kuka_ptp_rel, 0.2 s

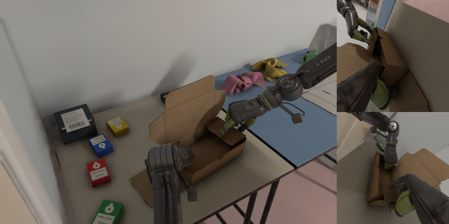R joints 112 26 -135 103 -4 -2 98, 505 -5 61, 26 20 -94, 31 91 28, 26, tips 6 23 123, 20 82 126, 7 45 63, -10 43 56, -22 42 51. L joints 31 38 -25 101 64 -69 -63, 529 199 1, 48 8 -87, -14 99 2, 0, tips 10 -33 109, 20 -45 105, 7 -46 63, -10 -43 53, -22 -42 50. Torso joints 286. Base. Camera 71 494 616, 69 -42 -59, -54 -84 -3

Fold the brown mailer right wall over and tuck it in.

R: PTP_REL {A1 2.92, A2 -3.12, A3 -2.81, A4 4.63, A5 4.52, A6 -10.51, A7 2.27}
R: GRIP(22.4)
R: SET_thumb({thumb_x -1.5, thumb_y -18.1, thumb_z 3.3})
R: SET_index({index_x -2.0, index_y 16.8, index_z 3.1})
R: SET_middle({middle_x 0.0, middle_y -2.3, middle_z 7.2})
R: SET_ring({ring_x 0.1, ring_y -0.7, ring_z 3.9})
R: SET_little({little_x 0.2, little_y -2.2, little_z 4.1})
